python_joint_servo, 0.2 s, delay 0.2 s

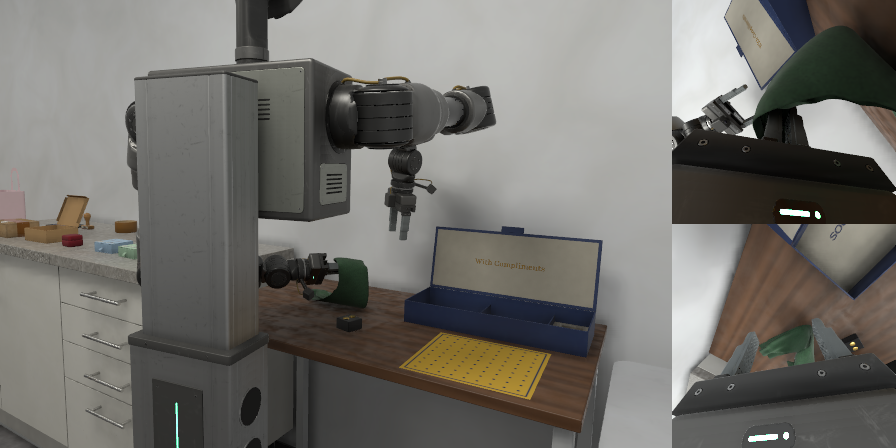R joints 98 19 -105 85 -70 5 28, 606 -134 227, 13 11 -99, -77 -62 -17, 75. L joints 12 19 -48 96 -4 2 60, 517 -16 124, 63 -77 1, 61 50 -61, 6. Torso joints 800. Base. Camera -773 -544 420, 91 40 -12, 41 -91 2
right.servo_j([1.714, 0.331, -1.834, 1.480, -1.213, 0.081, 0.486])
right.gripper.move(0.075)
left.servo_j([0.212, 0.339, -0.830, 1.674, -0.062, 0.036, 1.043])
left.gripper.move(0.006)
torso.move(0.800)
base.move(0.000, 0.000, 0.000)

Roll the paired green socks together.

right.servo_j([1.711, 0.327, -1.832, 1.487, -1.213, 0.075, 0.496])
left.servo_j([0.141, 0.266, -0.666, 1.672, -0.215, 0.022, 1.832])
